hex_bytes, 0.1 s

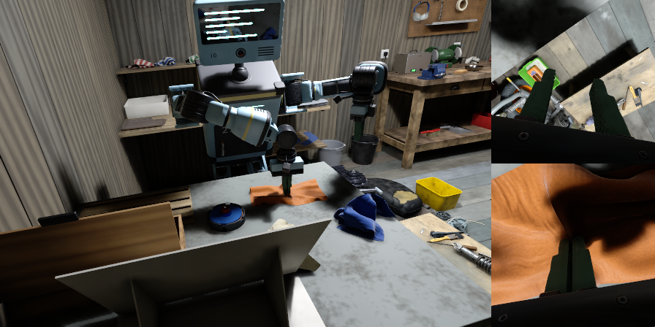R 114 541 922, 0 100 0, -99 0 -11, 2. L 388 376 1005, 0 100 1, 53 -1 85, 39. Base. Camera 558, -3 42 91, 100 7 0

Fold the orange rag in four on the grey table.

8077FE7AB800800800FEC800800800800800800A64800800800
